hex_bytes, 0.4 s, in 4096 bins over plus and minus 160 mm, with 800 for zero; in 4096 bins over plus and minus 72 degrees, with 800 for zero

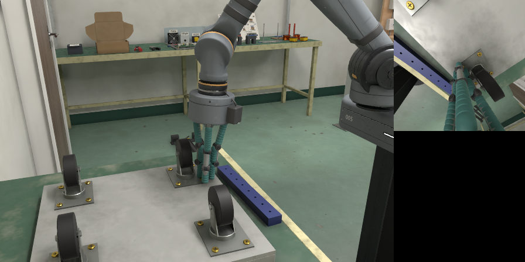R 13 389 727, -8 100 -4, -91 -9 -41, 15. Base. Camera 1215, -1 36 93, 100 2 0

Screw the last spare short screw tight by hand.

84C81680380177AD15FF0800800800
